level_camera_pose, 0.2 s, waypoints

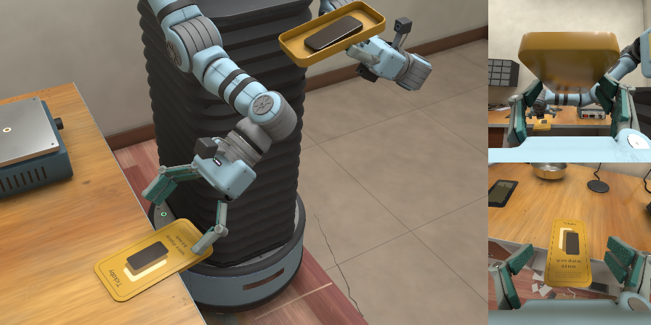R -114 580 552, -68 56 -47, -62 -10 78, 116. L 167 412 848, -78 -51 -37, -41 -5 91, 91. Camera 635, 0 64 77, 100 0 0
R471645388432556453438490578116 L542603462422449463459495591091

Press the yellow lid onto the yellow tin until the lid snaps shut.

R471645388432557454438490578116 L542603462422449463459496591072
